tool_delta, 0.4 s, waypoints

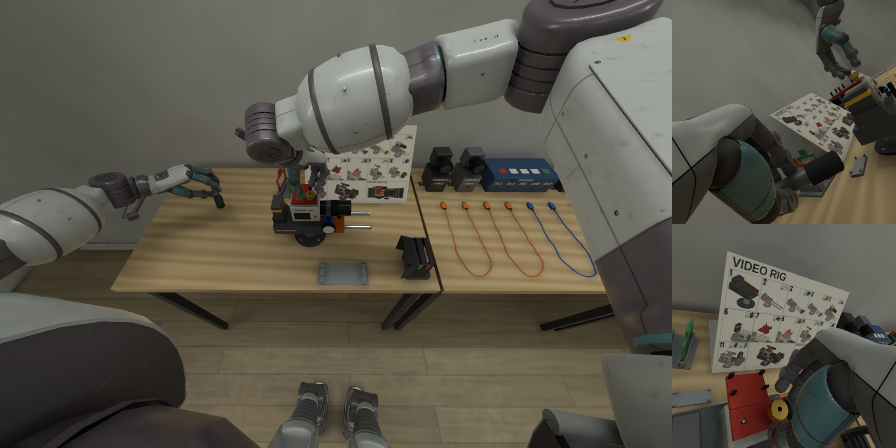R -81 473 471, -5 100 -6, 64 8 76, 36, tips 21 30 153, 33 87 154, 9 86 155. L -430 563 555, 55 77 33, -67 64 -38, 14, tips 22 -40 153, 34 -73 155, 9 -74 154. Base. Head 8 54. Camera 717, 0 81 59, 100 0 0

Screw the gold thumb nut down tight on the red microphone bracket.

R499501499500491397501t500500500i500499500m500500500 L500499499500500500486t502482495i498509497m500509496 B500500500
